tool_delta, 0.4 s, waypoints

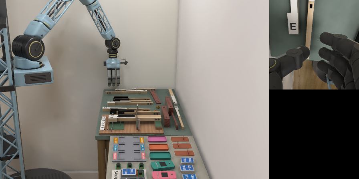R -145 744 2330, 1 100 -6, 13 -7 -99, 16, tips 0 -20 175, 30 18 178, 0 19 178, -30 18 178. Camera 833, 0 32 95, 100 0 0

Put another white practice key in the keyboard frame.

R497488522500500506501t500501500i500499499m500499499r500500500
